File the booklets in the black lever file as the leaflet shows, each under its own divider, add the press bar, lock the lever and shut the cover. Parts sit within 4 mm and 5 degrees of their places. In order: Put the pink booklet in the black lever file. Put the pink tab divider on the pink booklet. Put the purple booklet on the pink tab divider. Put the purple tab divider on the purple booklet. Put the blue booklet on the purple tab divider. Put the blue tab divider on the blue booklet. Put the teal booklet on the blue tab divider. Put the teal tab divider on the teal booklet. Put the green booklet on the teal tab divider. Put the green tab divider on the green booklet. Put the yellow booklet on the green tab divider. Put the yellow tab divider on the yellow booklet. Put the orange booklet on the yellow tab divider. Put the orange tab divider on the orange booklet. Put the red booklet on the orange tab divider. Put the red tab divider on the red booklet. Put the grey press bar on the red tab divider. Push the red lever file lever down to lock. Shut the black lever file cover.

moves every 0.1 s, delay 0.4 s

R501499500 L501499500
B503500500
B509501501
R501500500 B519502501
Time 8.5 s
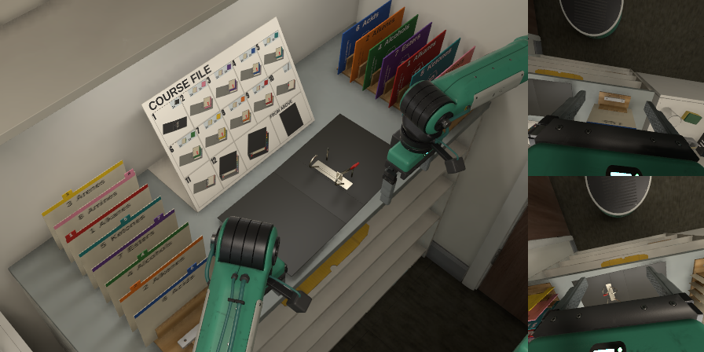C553 R570744431499600500427499431110e651696476 L494735358500600501427501431110e479712271

B529503502
B538504503
B544504503
L502499499 B549505503
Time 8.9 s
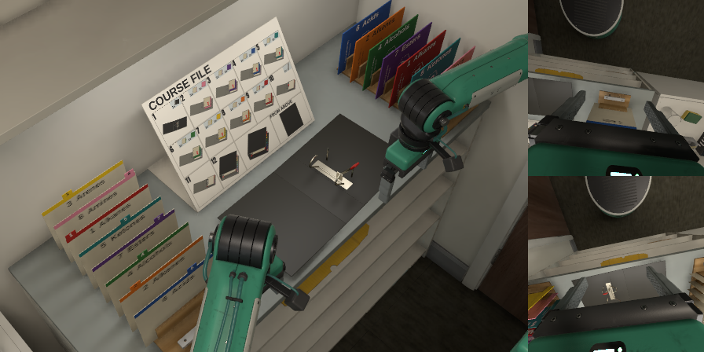C553 R567744432499600500427499431110e648696479 L491735359500600501428501431110e476712274

B554506504
B555506504
B555505504
B554505504
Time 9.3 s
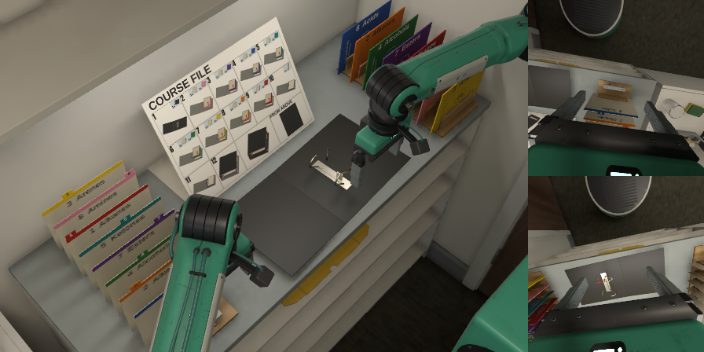C553 R552744444500600500428499431110e632696491 L477735371501600501428501430110e463712284

B551505504
B545505503
B539504503
B531503502
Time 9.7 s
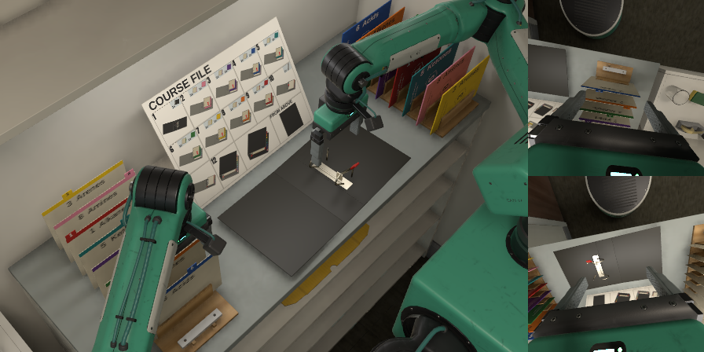C553 R533744458500600500429499430110e613696506 L459736384501600501429501430110e446712297

B522502501
B512501501
hold
hold
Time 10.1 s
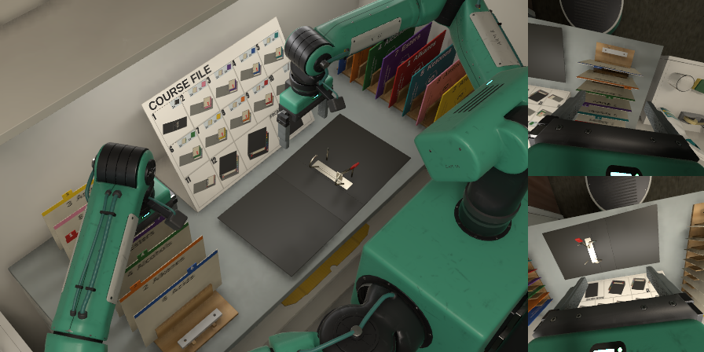C553 R519744468500600500429500429110e599696517 L445736393501600501430501429110e434712306

hold
hold
hold
hold
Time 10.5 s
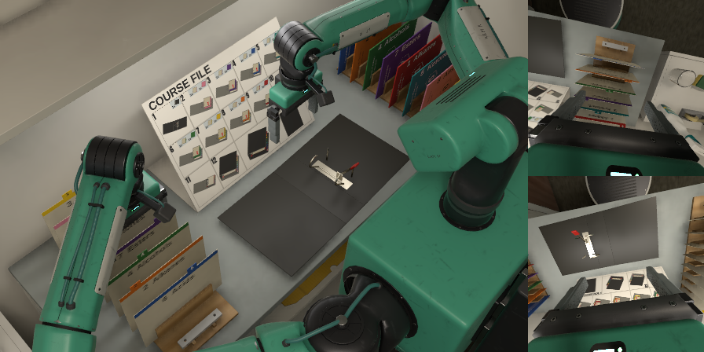C553 R517744470500600500430499429110e596696519 L443735395500600501430501429110e431712308

hold
hold
hold
hold
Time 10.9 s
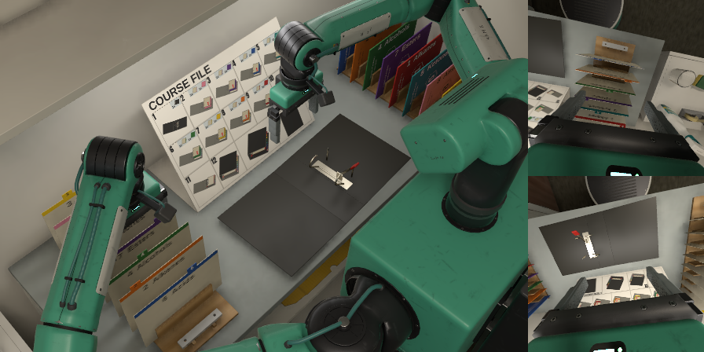C553 R516744470500600500429499429110e596696519 L443736395501600501430501429110e431712308

R501499500
R501496500e499498500 L501496500e499497502
R502490500e499492500 L502490500e500491502
R502483499e499485500 L502483499e500484502
R502478499e499479500 L502477499e499480502
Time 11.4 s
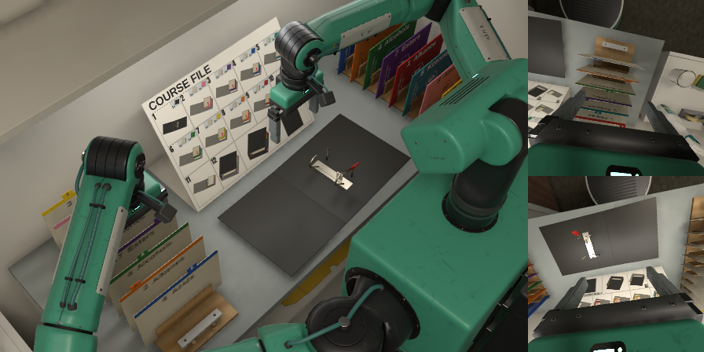C553 R516744470500600500429499429110e596696519 L443735395501600501430501429110e431712308

R501473499e499476499 L502472499e500477503
R501474500e499478499 L501474500e499479504
R501480500e499484500 L501480500e499483503
R501482500e499484500 L501482501e499483502
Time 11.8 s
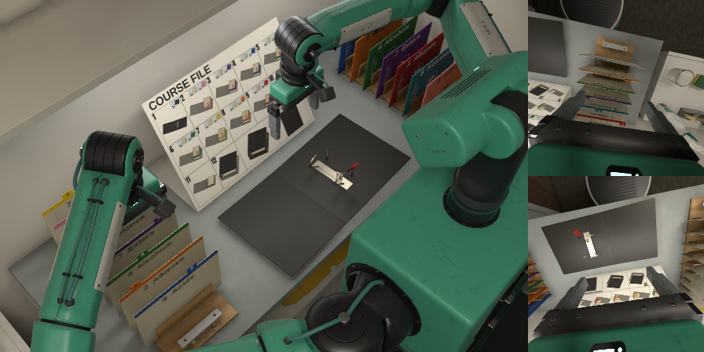C553 R517740470500600500429499429110e596693519 L443732395501600501430501429110e431708308

R501482500e499483500 L502481500e499483502
R502482500e499483500 L502481499e500483502
R502480499e499481500 L502480499e500481502
R502478499e499480500 L502478500e499479502
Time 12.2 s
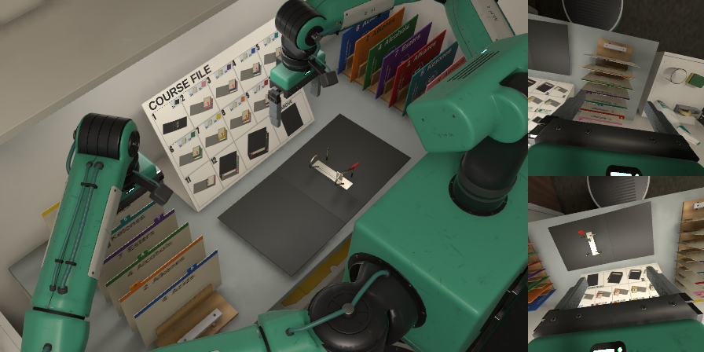C553 R517731470500600500430499429110e596684519 L443722395501600501430501429110e431699309

R502479500e499481500 L502478500e499480502
R501478500e499480500 L501477500e499479502
R501480500e499481500 L501480500e500480502
R501479499e499480500 L501479500e499480502
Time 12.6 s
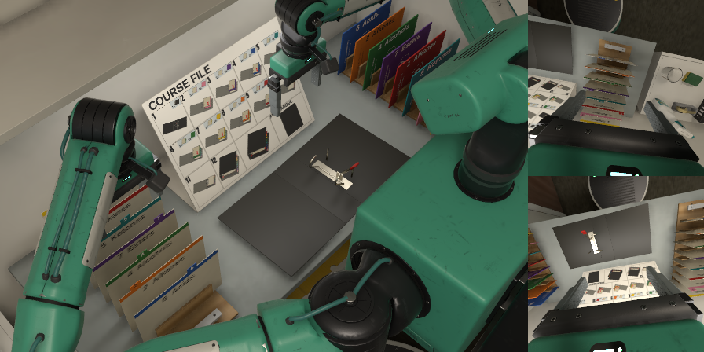C553 R517722470500600500430499429110e596673519 L443713395501600501430501429110e431689309

R502479499e499481500 L502480500e499481502
R502480500e499481500 L502480500e500481502
R502484500e499482500 L502484500e500481500
R502491500e499489500 L502490499e500488500
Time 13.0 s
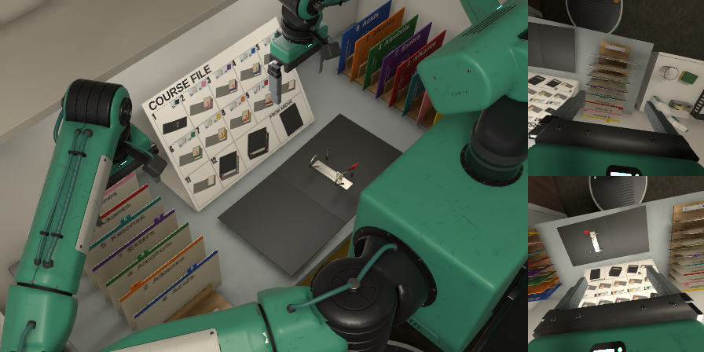C553 R516713470500600500430499429110e596665519 L443704395501600501430501429110e431680309

L501496499
R501499500
hold
hold
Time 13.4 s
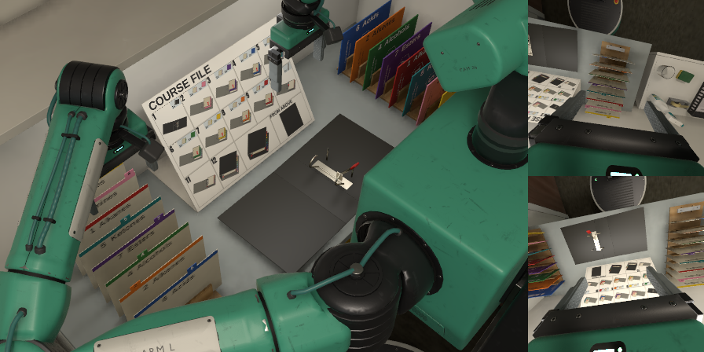C553 R517706470500600500430499429110e596658519 L443697395501600501430501429110e431674308

hold
R508502491496502498500
R514507481491504495500
R520512471485506491500
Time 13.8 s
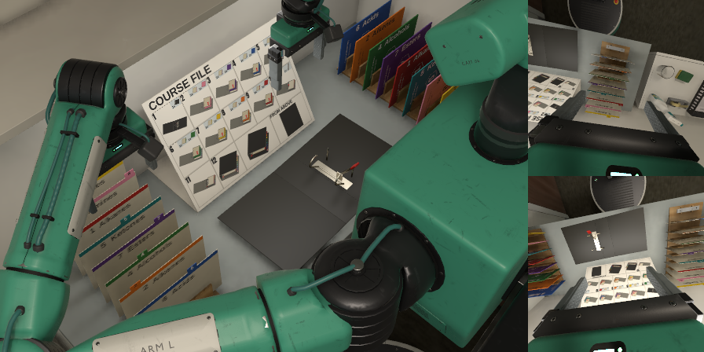C553 R516706470500600500429499429110e596658519 L443697395501600501430501429110e431673308

R525516463481508488500
R531520454476510486500e506527503
R536520446472511483500
R537512445471514480500
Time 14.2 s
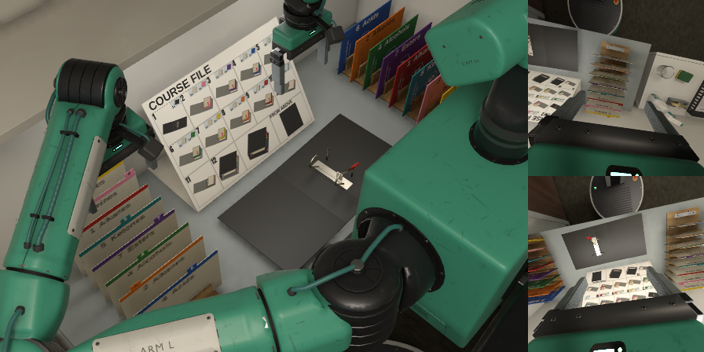C553 R519707466503600494428498431110e596659519 L443697395501600501430501429110e431673308

R535503447473516477500
R532495450474517475500e510530499
R530492452474517474500e514529499
R524488458476517473500e514528498
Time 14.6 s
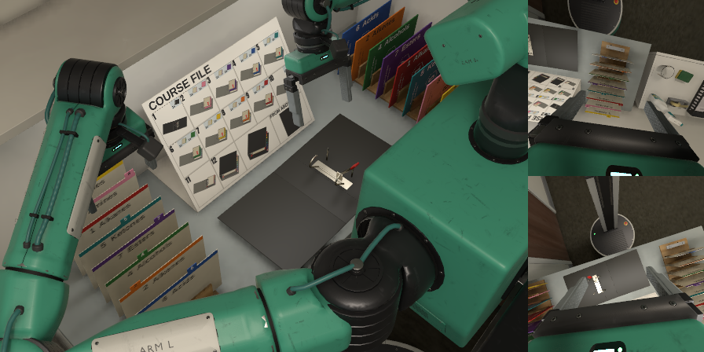C553 R530715448519590460418492443110e598670520 L443697395501600501430501429110e431673308

R519484464478516471500e513528497
R514482470479516470500e514525496
R509482473481516470500
R499483477483519472500
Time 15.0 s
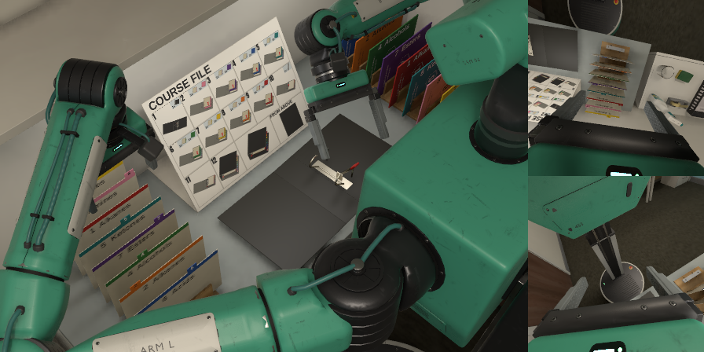C553 R543715427531559425406505465110e603683520 L443697395501600501430501429110e431673308

R486486481487522474500
R465495488493528478500
R446502496499533482500e503497501
R437507506502535484500e499490503
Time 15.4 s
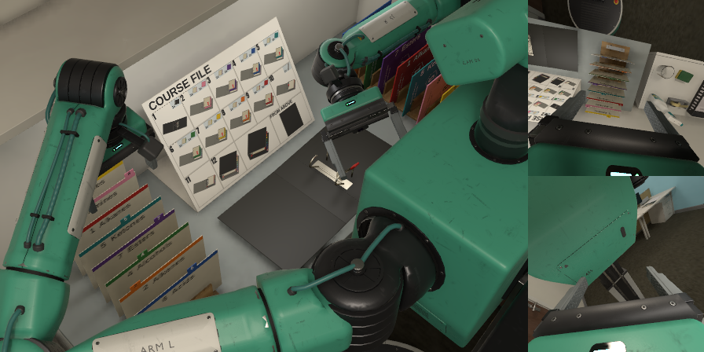C553 R549707412525515404411542483110e611696519 L443697395501600501430501429110e431673308

R437510515502536484500e498488503
R441513524501536483500
R445514531501537483500
R451515538500537483500
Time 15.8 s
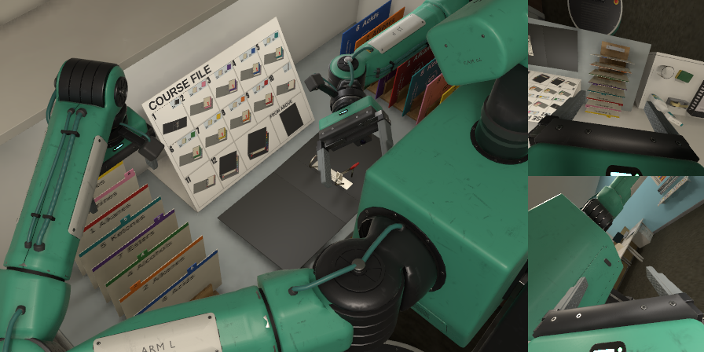C553 R532706408486504401427567513110e613696519 L443697395500600501430501429110e431673308

R456516542500537484500
R462518548499536484500
R469519552498536485500 L503500501500501500496
R477519557497537485500 L512507509500504500500e497495509
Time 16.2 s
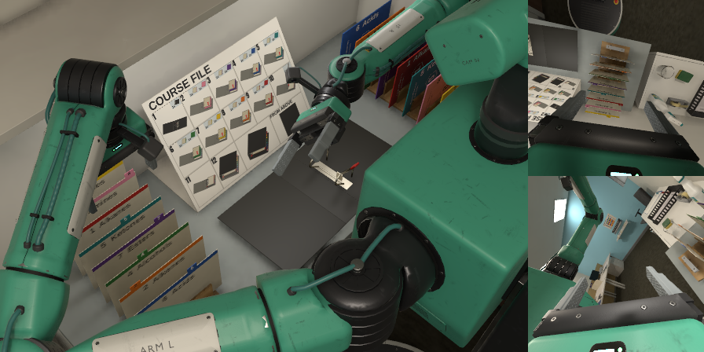C553 R510711417446512417456580540110e612691520 L443697395501600501430501429110e431673308

R485519559497538486500e492486500 L523515519500509500500e495496518
R494517558498536488500 L533522529500513500500e493505531
R503516556498533489460 L540528535500516500500e493512543
R519515550498528489460 L544531537500518500500e494515548
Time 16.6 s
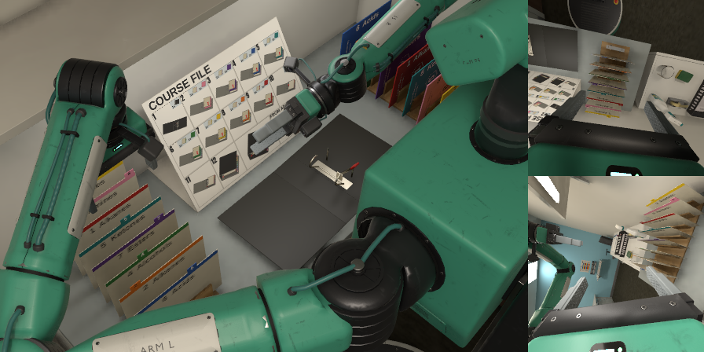C553 R492720440414529458506588548110e607676521 L444697395501600501429501430106e431672309

R535514542497522488460 L543530537501517500500e497514549
R547514535496518487460 L543530536501517500500
R553514532496515487470 L543530536501517500500
R555515532496514486500 L543531537500518500500
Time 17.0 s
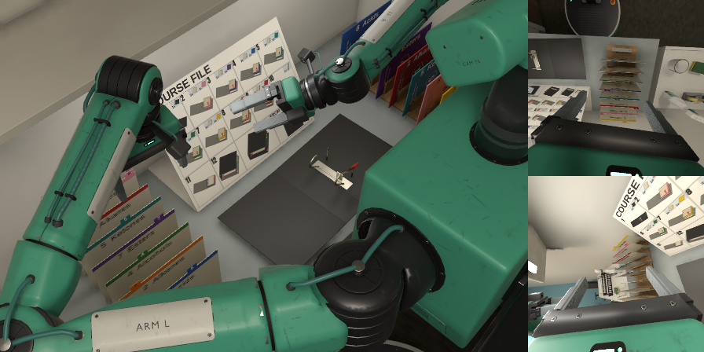C553 R491727464410544501542585531089e608674521 L458708408501600500416501445106e429676325

R554514532495514486500 L542530537500517500500
R554515532495515486500e543487494 L542531537501517500500
R555515530495514486500 L541531536501517500500
R555514530496514486500 L541531535501517500500
